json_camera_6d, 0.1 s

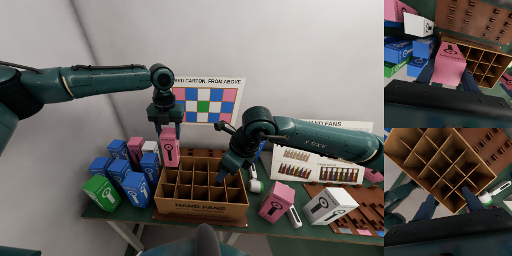R 108 139 421, -17 71 68, 62 -46 63, 64. L -85 27 476, 0 81 59, 100 4 -6, 55. Base. Head 5 36. Camera 576, 0 -81 -59
{"right": {"position": [0.108, 0.139, 0.421], "rotation": [-0.768, -0.527, 0.363, 0.618, -0.464, 0.635], "gripper": 0.064}, "left": {"position": [-0.085, 0.027, 0.476], "rotation": [0.076, -0.589, 0.804, 0.997, 0.045, -0.062], "gripper": 0.055}, "base": [0.000, 0.000, 0.000], "head": [0.087, 0.630]}

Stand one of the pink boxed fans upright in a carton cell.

{"right": {"position": [0.108, 0.139, 0.421], "rotation": [-0.769, -0.526, 0.362, 0.617, -0.464, 0.636], "gripper": 0.064}, "left": {"position": [-0.086, 0.039, 0.487], "rotation": [0.076, -0.589, 0.804, 0.997, 0.045, -0.061], "gripper": 0.052}, "base": [0.000, 0.000, 0.000], "head": [0.088, 0.630]}
